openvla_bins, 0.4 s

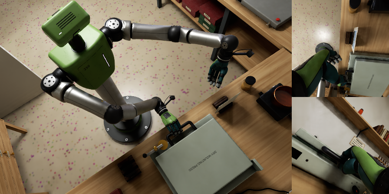R 195 199 1111, 51 84 19, 21 9 -97, 0, tips 15 46 122, 21 57 124, 4 53 124, -13 55 121, -27 64 110. L 369 -63 989, -19 97 18, -19 15 -97, 54, tips 15 -12 124, 21 -82 125, 4 -81 125, -13 -82 122, -28 -84 110. Camera 1199, -13 -40 -91

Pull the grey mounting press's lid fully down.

126 125 125 128 128 128 0 128 125 129 128 131 129 128 130 128 128 129 128 128 129 128 128 128 128 128 128 128 145 128 128 128 128 128 128 128 128 128 128 128 128 128 128 128
